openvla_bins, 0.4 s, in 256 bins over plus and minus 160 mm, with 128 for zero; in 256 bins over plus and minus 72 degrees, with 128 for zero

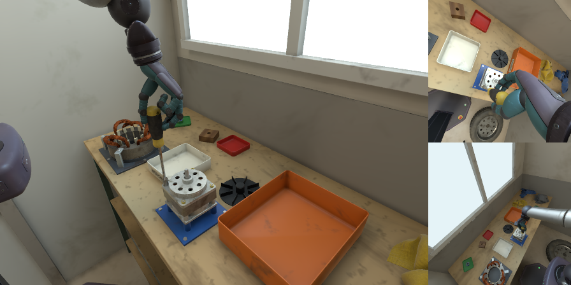R -139 -50 564, -36 90 25, 84 19 50, 32, tips 15 25 124, 24 73 125, 6 71 125, -10 43 56, -22 42 51. Base. Camera 1360, -5 -86 -51

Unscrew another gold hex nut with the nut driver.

126 128 129 123 52 82 47 128 128 128 128 128 128 128 128 128 128 128 128 128 128 128 128 128 128
